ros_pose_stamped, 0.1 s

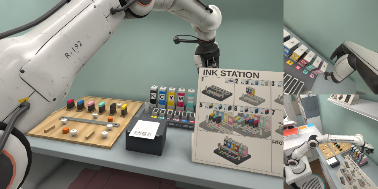R 810 -326 168, 0 -18 -98, 100 -1 1, 40, tips 21 24 176, 21 109 178, 9 62 105, -14 58 91, -31 56 82. Base. Camera -72 -251 347, 93 23 -28, 24 -97 2
pose: {position: {x: 0.8101, y: -0.3257, z: 0.1676}, orientation: {x: 0.708, y: 0.701, z: -0.061, w: 0.064}}
gripper: {position: 0.0401}
thumb: {thumb_x: 0.0211, thumb_y: 0.0239, thumb_z: 0.1761}
index: {index_x: 0.0211, index_y: 0.1087, index_z: 0.1779}
middle: {middle_x: 0.0086, middle_y: 0.0618, middle_z: 0.1049}
ring: {ring_x: -0.0144, ring_y: 0.0583, ring_z: 0.0911}
little: {little_x: -0.0310, little_y: 0.0564, little_z: 0.0821}
base: {forward: 0.0000, left: 0.0000, turn_left: 0.000}

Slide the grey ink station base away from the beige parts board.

pose: {position: {x: 0.8096, y: -0.3249, z: 0.1683}, orientation: {x: 0.708, y: 0.701, z: -0.061, w: 0.065}}
gripper: {position: 0.0489}
thumb: {thumb_x: 0.0211, thumb_y: 0.0139, thumb_z: 0.1776}
index: {index_x: 0.0231, index_y: 0.1188, index_z: 0.1794}
middle: {middle_x: 0.0082, middle_y: 0.0633, middle_z: 0.1214}
ring: {ring_x: -0.0144, ring_y: 0.0574, ring_z: 0.0931}
little: {little_x: -0.0307, little_y: 0.0564, little_z: 0.0829}
base: {forward: 0.0001, left: -0.0001, turn_left: 0.000}
